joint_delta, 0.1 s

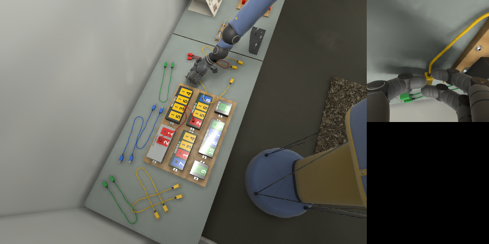R joints 72 69 -118 99 -8 -22 28, 748 -531 870, 60 8 -80, 17 96 22, 0, tips 0 -14 158, 15 15 161, -15 -1 154. Torso joints 939. Base. Camera 703 134 2005, 6 -32 -95, -100 -4 -5

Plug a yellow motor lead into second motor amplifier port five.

R503503502504496499500500t500507497i500492497m500494495 B500500500
